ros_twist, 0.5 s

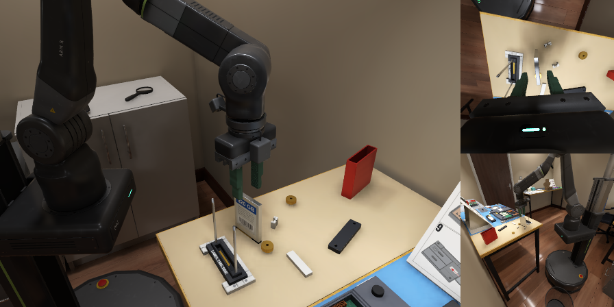R 490 -162 125, 0 0 -100, 74 67 0, 40. Base. Camera 472 -680 504, -2 86 -51, 100 0 -4

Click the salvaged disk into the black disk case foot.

twist: {linear: {x: 0.002, y: 0.000, z: -0.088}, angular: {x: 0.00, y: 0.00, z: 0.00}}
gripper: {position: 0.040}
cmd_vel: {linear: {x: 0.000, y: 0.000}, angular: {z: 0.000}}
